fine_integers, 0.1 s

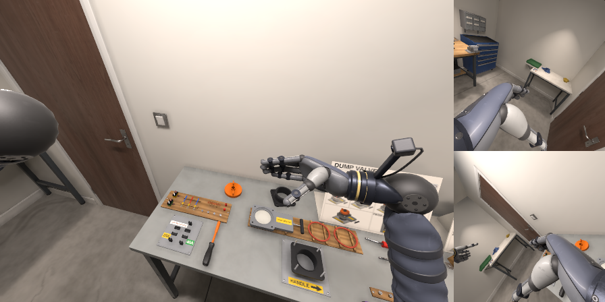R 397 -108 1369, -20 96 -21, 98 19 -5, 96, tips 15 -12 123, 21 106 124, 4 106 125, -13 107 122, -28 104 102. L 400 403 1462, 74 40 -54, 48 -88 0, 96, tips 15 12 123, 21 -106 124, 4 -106 125, -13 -107 122, -28 -104 102. Base. Head 0 37. Camera 138 -1 1644, 80 0 -60, 0 -100 0
39746,-10802,136916,-12240,-14277,-9311,9600,1494,-1203,12307,2112,10563,12425,394,10632,12533,-1255,10667,12163,-2815,10435,10223,40016,40271,146237,-24862,-6344,-13573,9600,1506,1199,12309,2109,-10568,12423,399,-10622,12529,-1252,-10690,12154,-2811,-10441,10220,0,0,0,-27,6456

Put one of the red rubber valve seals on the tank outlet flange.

39714,-10767,136929,-12238,-14282,-9310,9600,1492,-1200,12307,2112,10562,12425,393,10631,12533,-1256,10666,12164,-2816,10434,10224,40001,40284,146239,-24864,-6340,-13585,9600,1505,1199,12309,2109,-10568,12423,399,-10622,12529,-1252,-10690,12154,-2811,-10441,10220,0,0,-948,-27,6456
